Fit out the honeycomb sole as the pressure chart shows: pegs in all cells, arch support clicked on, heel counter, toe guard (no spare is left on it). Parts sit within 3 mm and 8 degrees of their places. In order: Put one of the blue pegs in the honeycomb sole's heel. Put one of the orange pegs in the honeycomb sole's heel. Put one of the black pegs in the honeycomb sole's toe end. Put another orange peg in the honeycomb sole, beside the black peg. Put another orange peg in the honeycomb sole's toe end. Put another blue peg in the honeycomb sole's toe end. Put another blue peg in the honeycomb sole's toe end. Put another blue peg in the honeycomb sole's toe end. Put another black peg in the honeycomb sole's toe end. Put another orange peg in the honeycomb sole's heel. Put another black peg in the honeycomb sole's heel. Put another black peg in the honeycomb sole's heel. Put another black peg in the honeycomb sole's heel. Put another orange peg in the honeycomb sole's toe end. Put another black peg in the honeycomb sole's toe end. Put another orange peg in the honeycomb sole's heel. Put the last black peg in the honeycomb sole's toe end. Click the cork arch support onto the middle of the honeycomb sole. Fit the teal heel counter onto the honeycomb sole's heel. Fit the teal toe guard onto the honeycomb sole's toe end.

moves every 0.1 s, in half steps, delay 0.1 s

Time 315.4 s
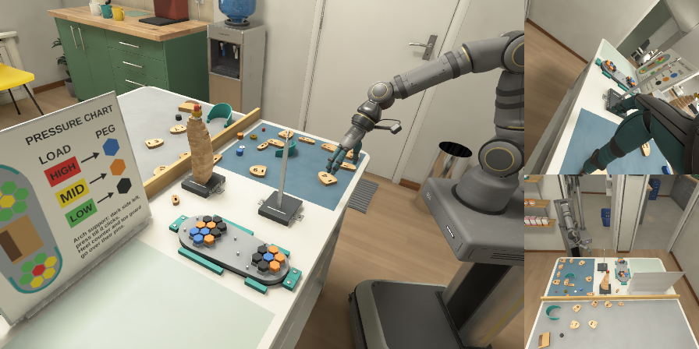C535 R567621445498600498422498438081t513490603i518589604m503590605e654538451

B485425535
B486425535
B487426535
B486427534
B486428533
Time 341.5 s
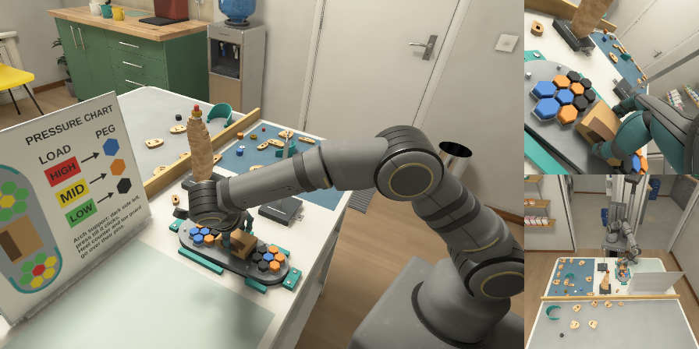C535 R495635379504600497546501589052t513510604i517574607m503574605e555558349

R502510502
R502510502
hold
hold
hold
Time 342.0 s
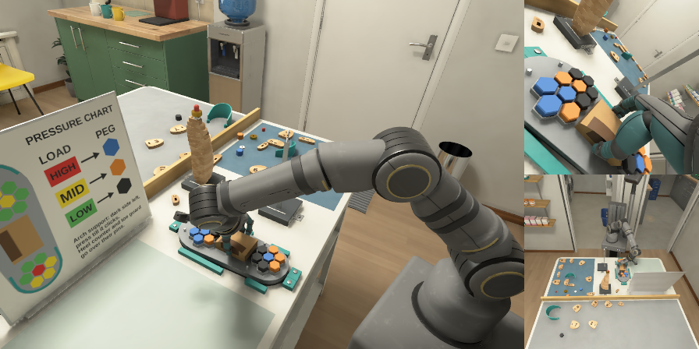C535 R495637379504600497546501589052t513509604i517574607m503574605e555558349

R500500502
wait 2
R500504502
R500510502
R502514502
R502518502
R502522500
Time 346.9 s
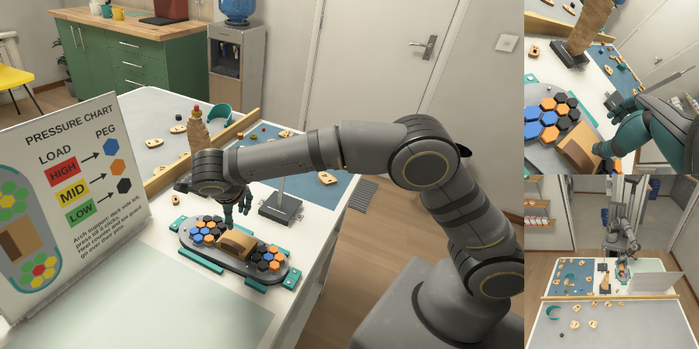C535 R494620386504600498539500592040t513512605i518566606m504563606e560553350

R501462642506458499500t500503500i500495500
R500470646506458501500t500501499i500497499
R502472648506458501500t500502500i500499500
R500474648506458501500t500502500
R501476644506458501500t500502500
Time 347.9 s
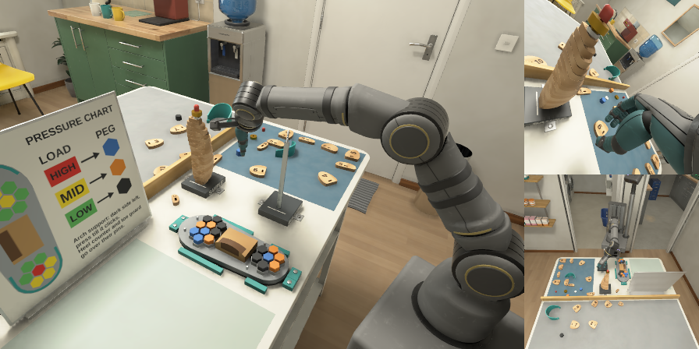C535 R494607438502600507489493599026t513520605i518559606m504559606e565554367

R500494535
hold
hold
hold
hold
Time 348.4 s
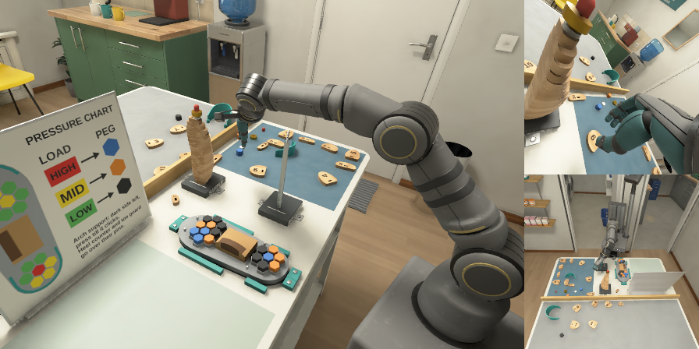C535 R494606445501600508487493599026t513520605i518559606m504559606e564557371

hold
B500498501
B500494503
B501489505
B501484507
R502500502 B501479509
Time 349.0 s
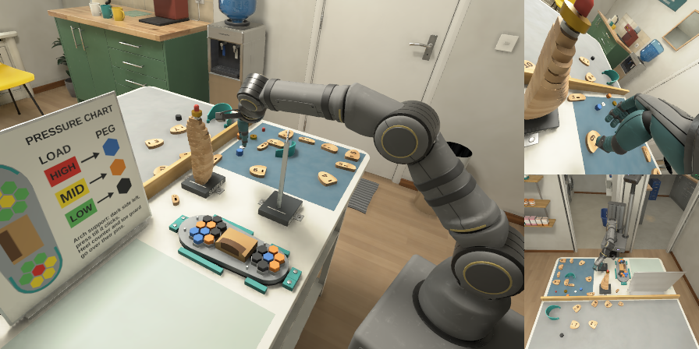C535 R495606446501600508486492599026t513520605i518559606m504559606e566557373

B502475511
B502470513
B503466516
B503462518
B503458519
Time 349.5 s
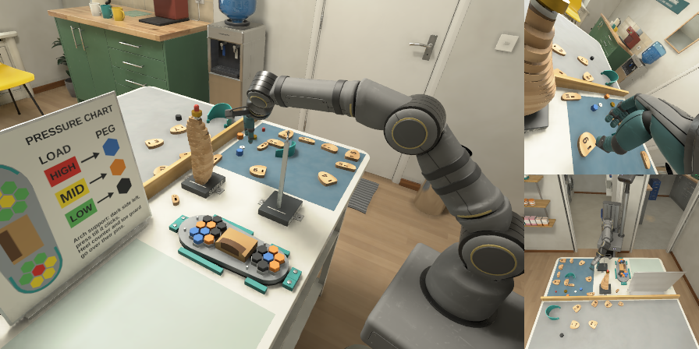C535 R499606451501600508482492598026t513520605i518559606m504559606e573557381

B503454520
B504450522
B505447524
B505444526
B505440527
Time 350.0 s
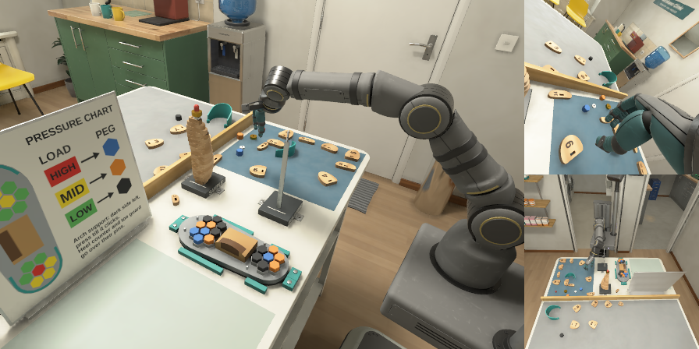C535 R505606462500600508474492596026t513520605i518559606m504559606e585557398

B505437529
B505435530
B506433530
B506430531
B506428533
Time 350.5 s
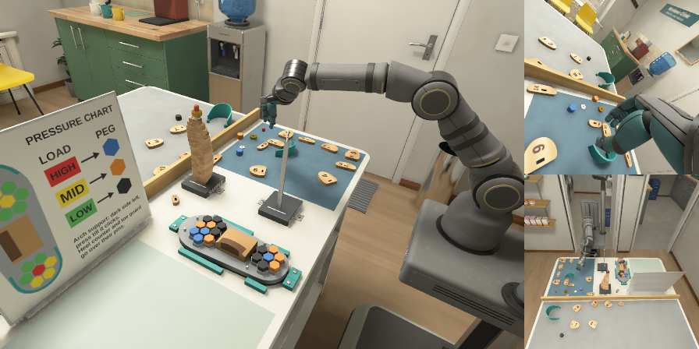C535 R513606476499600508464492593026t513520605i518559606m504559606e598557421

B506427533
B507426533
B507425534
B507424535
B507424535
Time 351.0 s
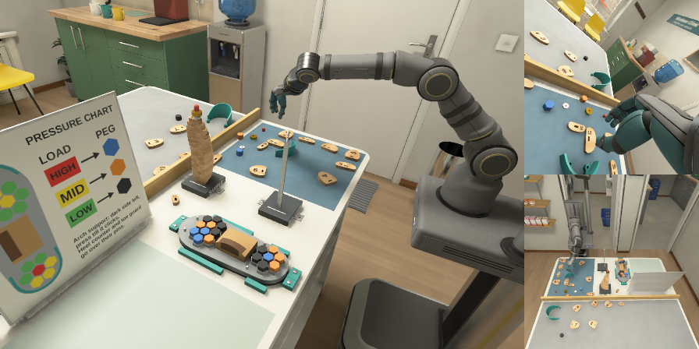C535 R519606494498600508453492588026t513520605i518559606m504559606e611557450

B507424535
B507424535
B507424534
B507424534
B506425534
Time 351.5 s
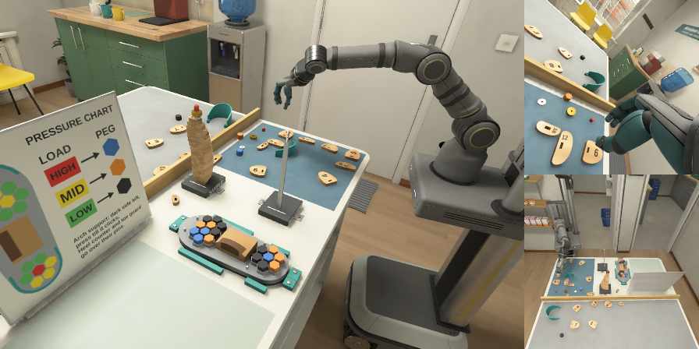C535 R524606513497600507442492581026t513520605i518559606m504559606e621557481

B506427533
B506429532
B506431531
B506433530
B506435529
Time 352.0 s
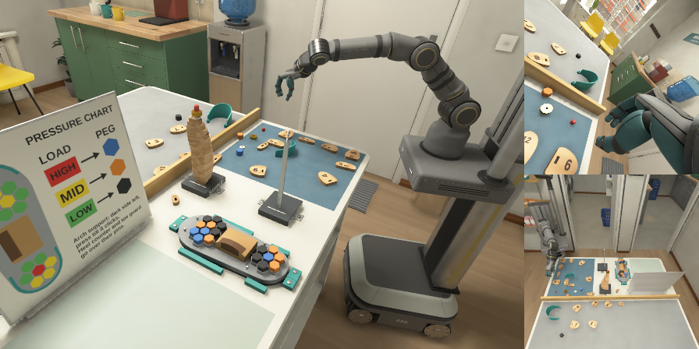C535 R526606532496600507432492573026t513520605i518559606m504559606e626557512

B505438528
B505441527
B505444526
B504447524
B504451522
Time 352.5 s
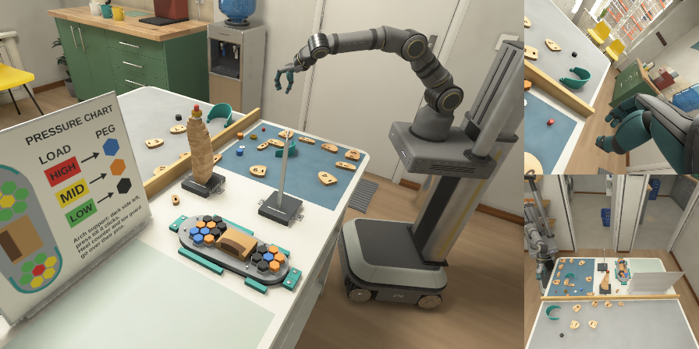C535 R526606546496600506426492567026t513520605i518559606m504559606e627557538

B504455521
B503459519
B502462517
B502466515
B502471513
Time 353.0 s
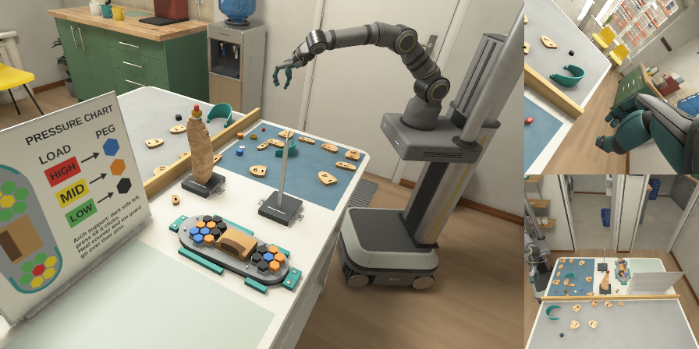C535 R525606559495600506420493560026t513520605i518559606m504559606e627557557

B502476511
B502480509
B501485507
B501490505
B500494503
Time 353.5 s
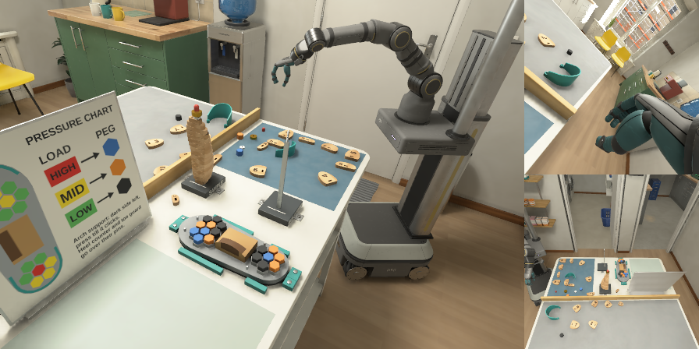C535 R524606565495600506418493557026t513520605i518559606m504559606e626557567

B502495504
B508490512
B518479525
B527468537
B534460546
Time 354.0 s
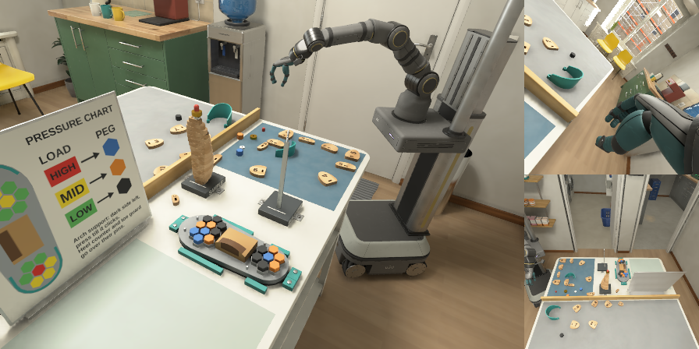C535 R521606562494600506416492553026t513520605i518559606m504559606e622557570

B537457551
B536458551
B532462545
B525470535
B516481522
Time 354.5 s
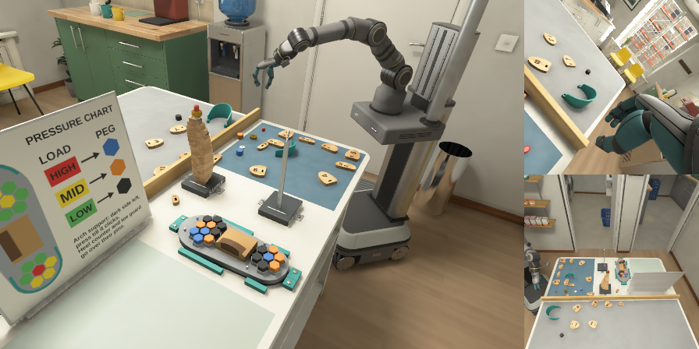C535 R505606553494600505408493538026t513520605i518559606m504559606e604557577

hold
hold
hold
hold
hold
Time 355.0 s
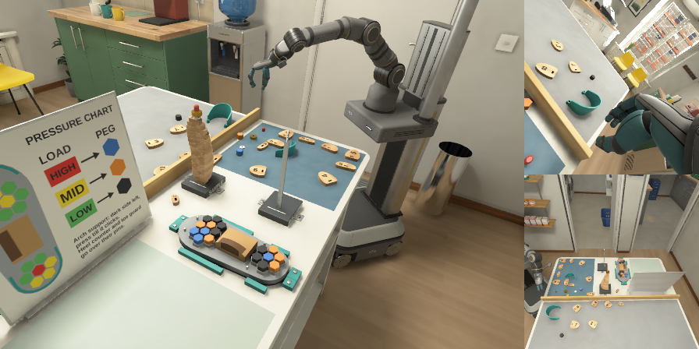C535 R502606550494600504406492534026t513520605i518559606m504559606e600557578

hold
hold
R495510503500490502500
R490522506501480504500
R486532509500470508500
R483536511500462510500
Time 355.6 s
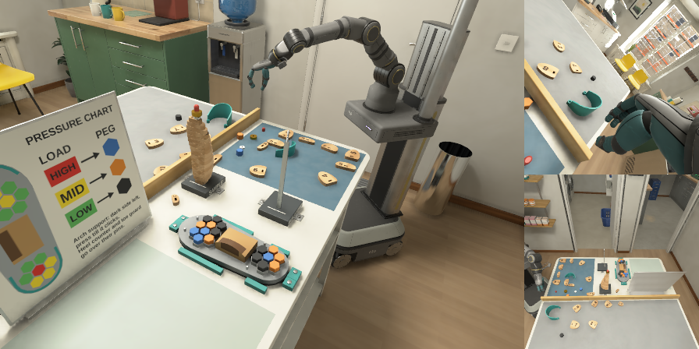C535 R502607551493600504405492531026t513520605i518559606m504559606e600556579

R481538510499458512500
R481538510498458510500
R484536509498468508500
R486530507
R490520506
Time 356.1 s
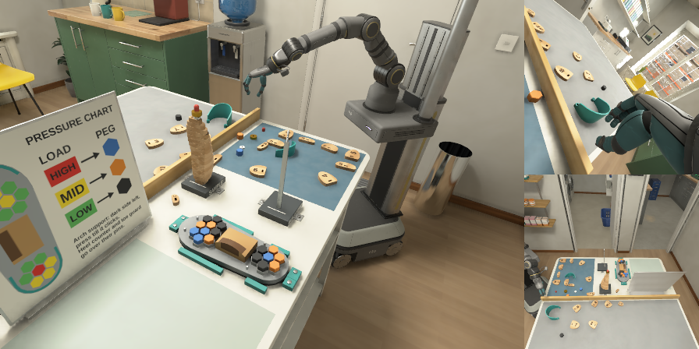C535 R498614552486599502401486508026t513520605i518559606m504559606e601554584

hold
hold
R498502502
hold
hold
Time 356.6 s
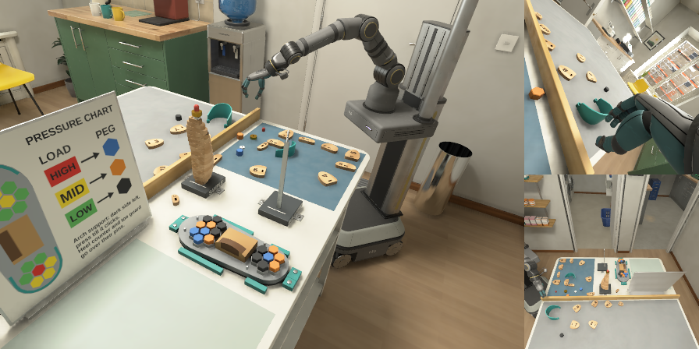C535 R497617553484599501401484502026t513520605i518559606m504559606e600555585

B501499501
B508495503
B521487508
B533480513
B537477514
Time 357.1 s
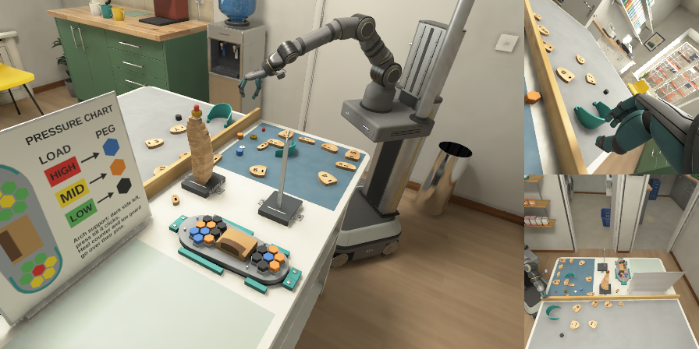C535 R492617552484599500401484501026t513520605i518559606m504559606e595555585

B533480512
B521487508
hold
hold
hold
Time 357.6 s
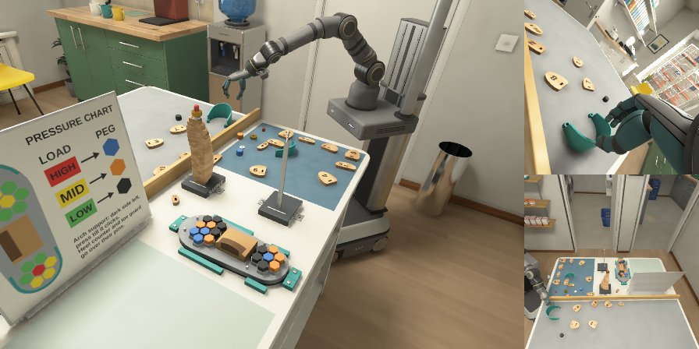C535 R479618550485599500401485498026t513520605i518559606m504559606e581555586

hold
hold
hold
hold
R493514503
R489530504
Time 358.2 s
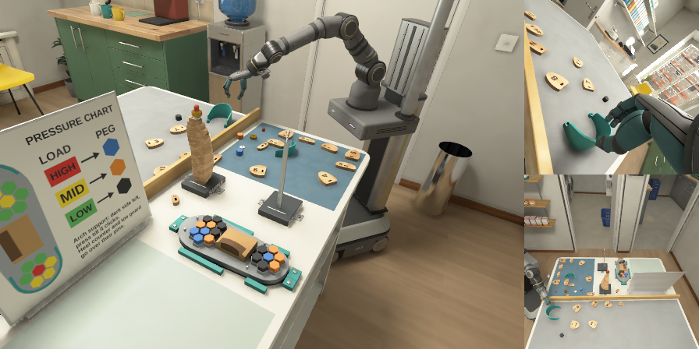C535 R479617550484599500401484498026t513520605i518559606m504559606e581555586

R487540503
R489538504
R493526503
hold
hold
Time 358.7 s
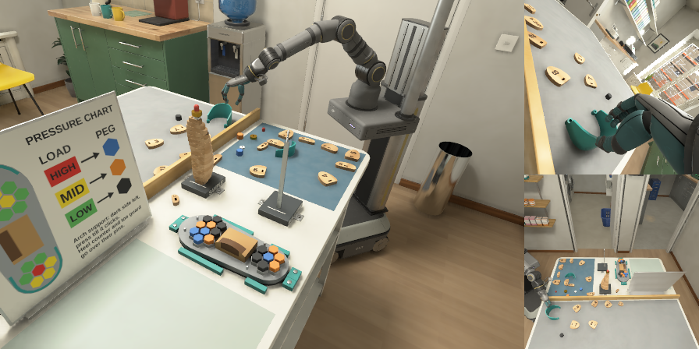C535 R477624550485599500401485498026t513520605i518559606m504559606e579557585

hold
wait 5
R498506498500502500500
R497514495500504500500
R497524495
R498532498
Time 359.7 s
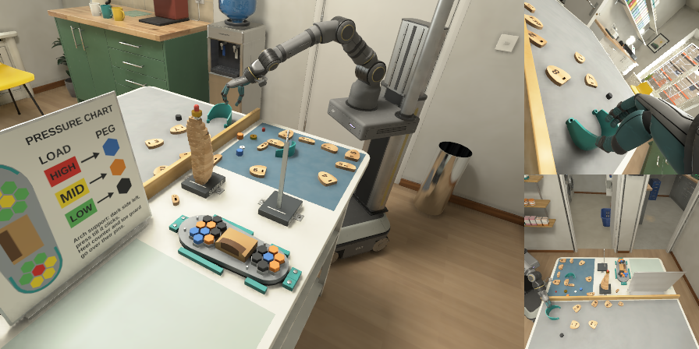C535 R477625550485599500401485499026t513520605i518559606m504559606e578558584

R498536500
R500538500
R500540500
R500538500
R500532500
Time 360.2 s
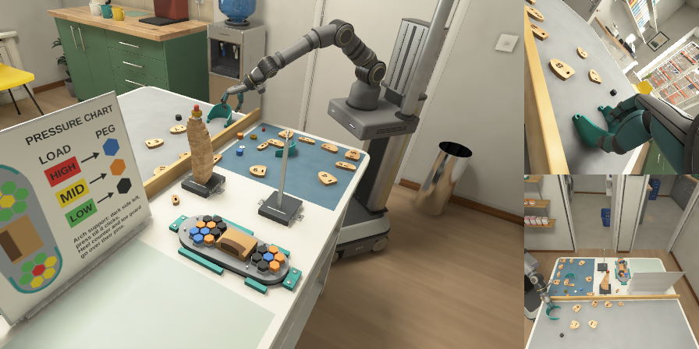C535 R477632549484599500401484500026t513520605i518559606m504559606e577561582

R500524502
hold
hold
hold
Rt500503500i500495500m500497500
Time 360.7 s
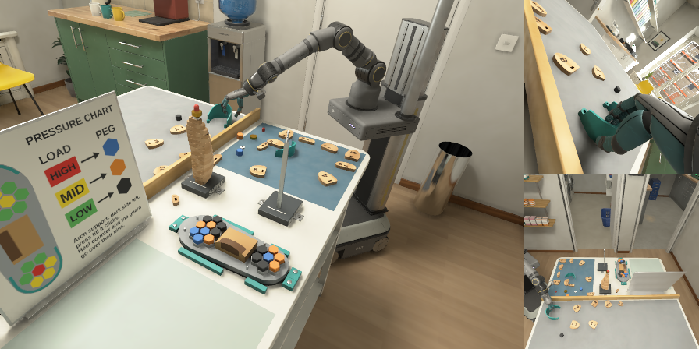C535 R477636549484599500401484500026t513520605i518559606m504559606e576563581

Rt500505500i500493500m500494500
Rt500505500i500493500
Rt500505500i500493500m500494500
Rt500505500i500493500m500494500
Rt500505500i500493500m500494500
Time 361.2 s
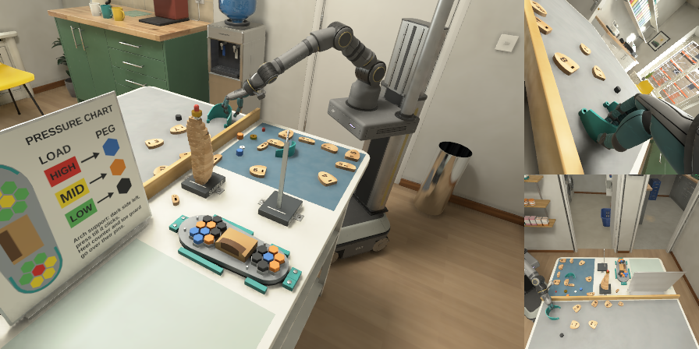C535 R477636549484599500401484500015t513525605i518552606m504553606e576563581

Rt500505499i500492499m500494499
Rt500505500m500494500
Rt500505500m500494500
Rt500502499m500500499
Rt501508497i499494498m500499498
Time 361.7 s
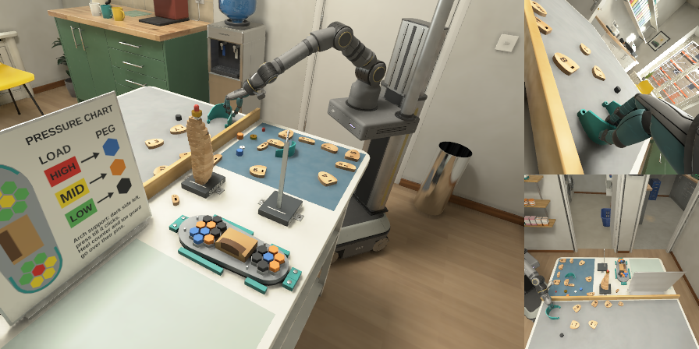C535 R477636549484599500401484500002t513530605i518544606m504545606e576563581

Rt501513495i499490496m500498497
Rt501513495m500497498
Rt501513495i499489496m500495498
Rt502513495
hold
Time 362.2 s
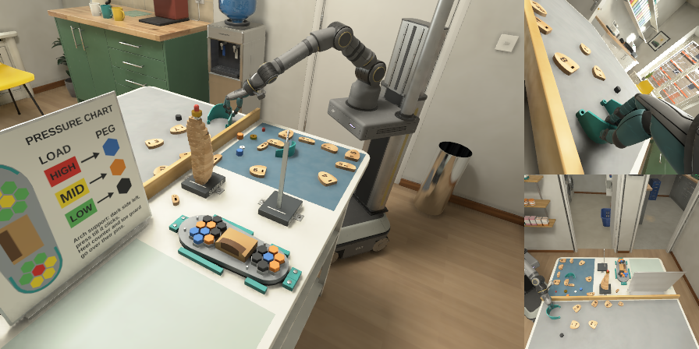C535 R477636549485599500401485500000t513531604i519543606m504546605e576563581

Ri498491496m500496498
hold
hold
R500478502
R502454500t503515495i499494498
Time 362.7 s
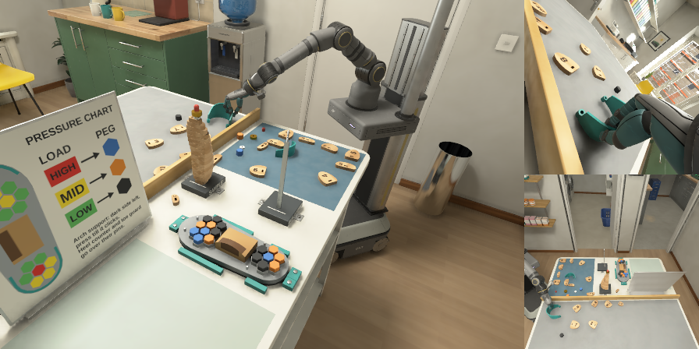C535 R477636549485599500401485500000t512530604i517540605m503544605e576563581

R506416499500492500500
R515392495500482500500
R542400487500468500500
R572424473500456500500
R597456462500450500500
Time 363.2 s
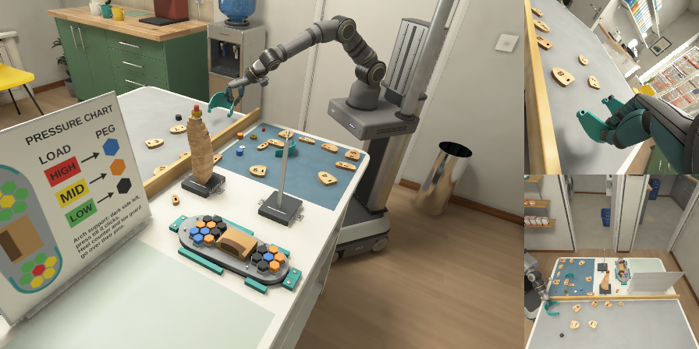C535 R478624549484599499401484495000t512530604i517541605m503544605e580556586

R612478455500448500500
R619490453500446500500
R621496453500446498500
R614498458500454498500
R601500461500464498500
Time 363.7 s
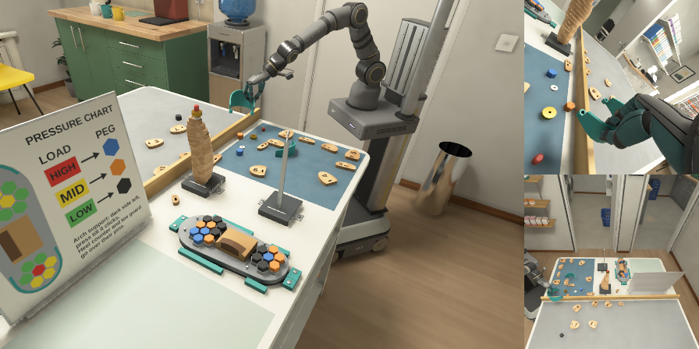C535 R500617540485599494410484460000t512530604i517541605m503544605e590545595

R581502469500476498500
R558502478
R534502487
hold
Rt503515494m500497499
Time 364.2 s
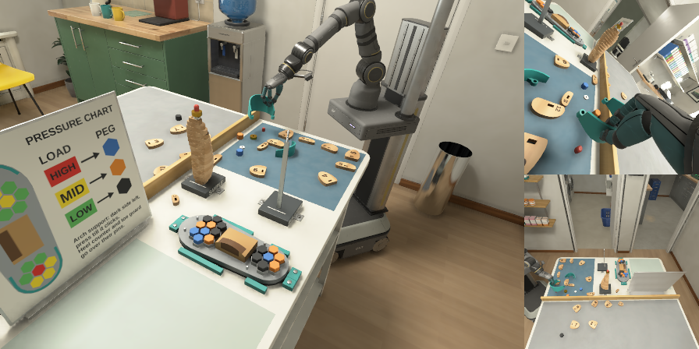C535 R515617534487599492418485445000t512530604i517541605m503544605e597541598

hold
hold
hold
B498503500
B491513500
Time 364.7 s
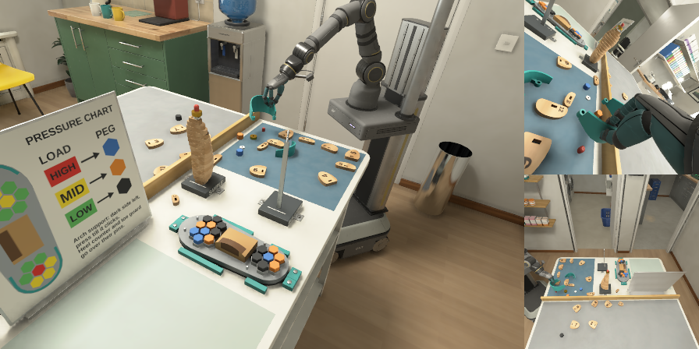C535 R515617534487599492418485445000t512531604i517542605m503545605e597541598

B481527500
B474538500
R507496497 B471542500
B473540500
B478532500
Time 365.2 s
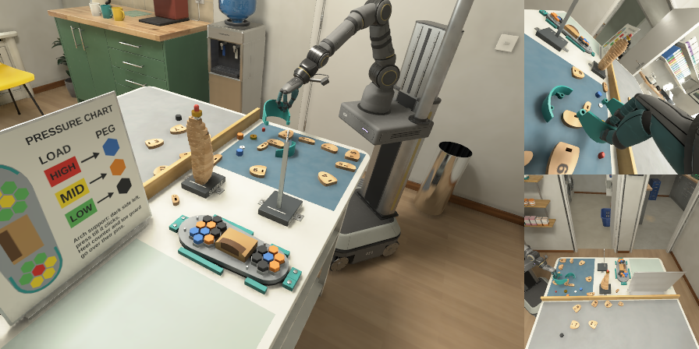C535 R530617524487599492418485445000t512531604i517542605m503545605e612541588

B486520500
hold
B499504498
B500507494
B498513491
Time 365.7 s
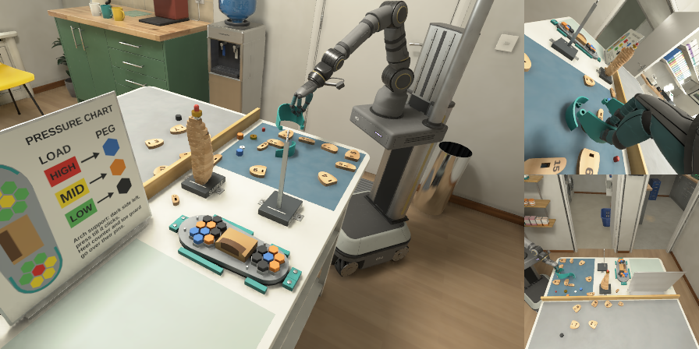C535 R539617518487599492418485445000t512531604i517542605m503545605e622541581

B497518488
B496522484
B496526481
B495531478
B494536475
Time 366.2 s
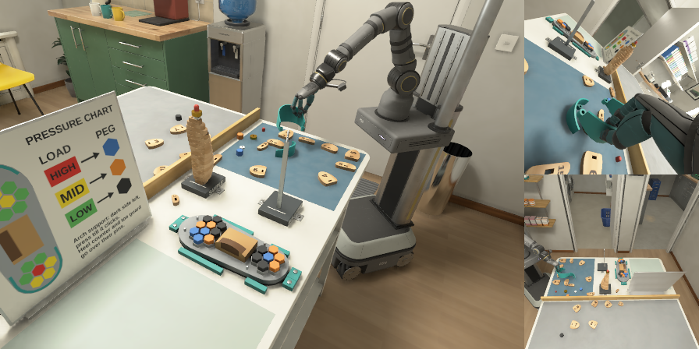C535 R541617515487599492415485450000t512531604i517542605m503545605e626541575

B493540473
B493543470
B493547467
B492551464
B492555462
